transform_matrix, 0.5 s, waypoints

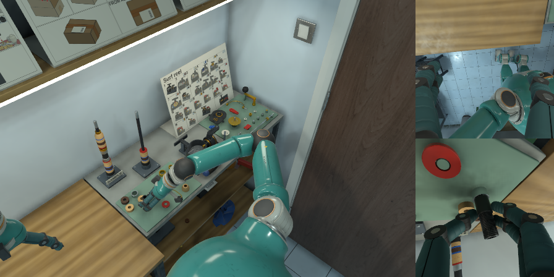R 498 -50 52, 39 50 -77, -59 78 21, 18, tips 0 -19 146, 12 17 147, -12 17 147. L 293 328 396, 0 0 -100, 0 -100 0, 126, tips 0 75 145, 12 -74 147, -12 -74 147. Base. Camera -176 228 1058, 55 -46 -70, -64 -77 1
right matrix: -0.707 -0.590 0.391 0.498 -0.373 0.780 0.502 -0.050 -0.601 0.208 -0.772 0.052; gripper: 0.018; thumb: 0.000 -0.019 0.146; index: 0.012 0.017 0.147; middle: -0.012 0.017 0.147
left matrix: 1.000 0.000 0.000 0.293 0.000 -1.000 0.000 0.328 0.000 0.000 -1.000 0.396; gripper: 0.126; thumb: 0.000 0.075 0.145; index: 0.012 -0.074 0.147; middle: -0.012 -0.074 0.147
base: 0.000 0.000 0.000

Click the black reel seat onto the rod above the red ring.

right matrix: -0.707 -0.589 0.391 0.498 -0.374 0.781 0.501 -0.050 -0.601 0.208 -0.772 0.057; gripper: 0.001; thumb: 0.000 -0.014 0.144; index: 0.012 0.012 0.145; middle: -0.012 0.013 0.145
left matrix: 1.000 0.000 0.001 0.293 0.000 -1.000 0.000 0.328 0.001 0.000 -1.000 0.396
